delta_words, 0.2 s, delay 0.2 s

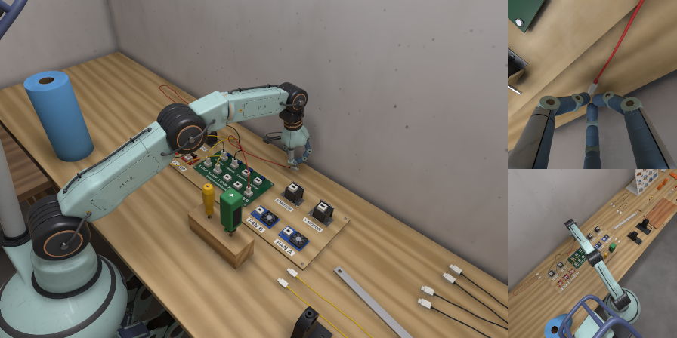R 178 780 871, 18 98 -3, 37 -4 93, 5, tips 0 -12 144, 7 5 143, -9 5 142. Base. Camera 1679, 3 69 73, 100 -4 0

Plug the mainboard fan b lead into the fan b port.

R left 7 up 10 away 1 tipnear 9 ccw 14 tipright 5 open 16t500494503i509504504m493504504
